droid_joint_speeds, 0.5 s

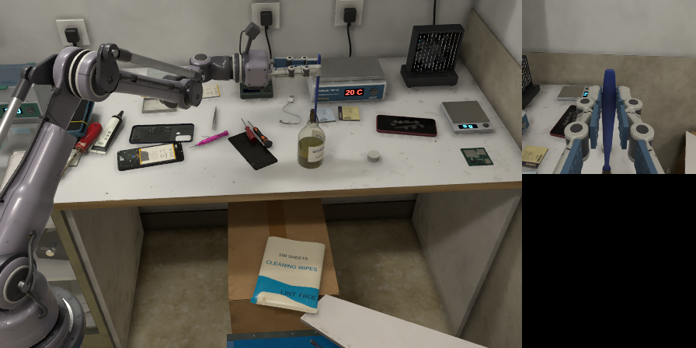R joints -19 57 127 -88 64 -92, 731 22 1029, 71 -71 -3, -71 -71 1, 14. Camera -78 -575 1618, 54 51 -67, 67 -74 -2

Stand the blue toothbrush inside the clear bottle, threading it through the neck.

[0.00, 0.09, 0.09, 0.00, 0.00, 0.00, 1.00]
